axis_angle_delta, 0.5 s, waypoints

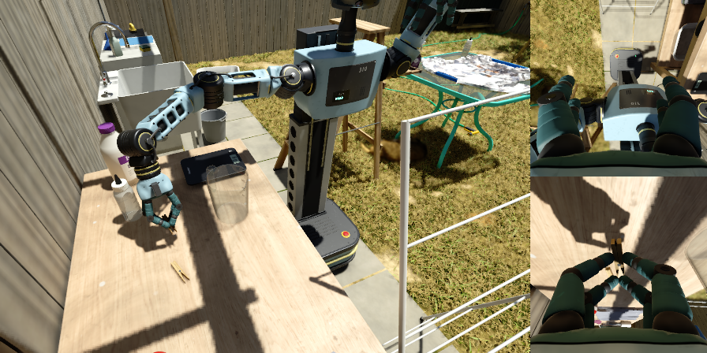R 351 -728 955, 33 6 -94, -17 99 0, 9, tips 19 -13 130, 19 12 131, -19 7 130, -19 -7 130. L 279 100 1346, 0 0 -100, 0 -100 0, 112, tips 19 66 131, 19 -66 131, -19 -66 131, -19 66 131. Camera 935 -671 1513, -73 29 -62, 38 92 -3

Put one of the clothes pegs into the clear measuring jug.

right position: -1.0 6.8 10.4; rotation: -0.16 0.99 0.00 11.7; gripper: 0.0; thumb: 0.0 0.6 -0.2; index: 0.0 -0.9 -0.3; middle: 0.0 -0.6 -0.3; ring: 0.0 0.7 -0.3
left position: 0.0 0.0 0.0; rotation: -0.84 -0.54 0.02 0.1
